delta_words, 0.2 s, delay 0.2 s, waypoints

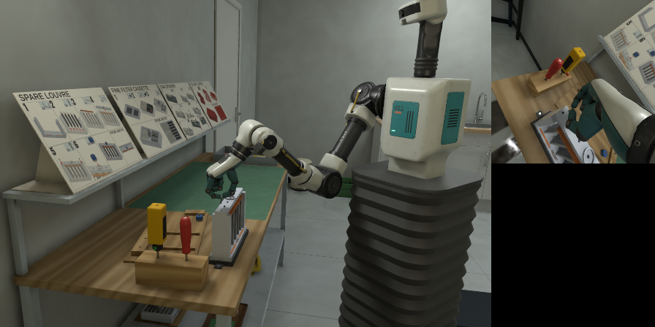R -66 371 1075, 0 100 0, -95 0 -33, 0, tips 17 35 106, 19 54 107, 7 44 68, -10 41 61, -21 40 56. Base. Camera 580, 1 23 97, 100 -2 0

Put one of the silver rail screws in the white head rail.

R down 7 open 1t500501499i500499499m500500500r500500500l500500500 B500500501
